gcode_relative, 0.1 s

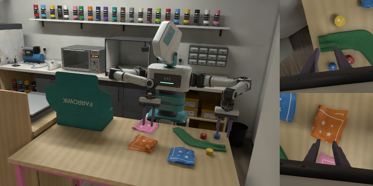R 499 -52 112, 21 0 -98, 1 -100 0, 41. L 455 403 99, 1 -1 -100, 1 -100 1, 49. Base. Camera 1767 224 747, -92 -24 -32, -27 96 4

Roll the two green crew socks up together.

T2 G91 G1 X1.0 Y1.3 Z-12.2 A-0.9 B-0.1 C-0.5 S58.4
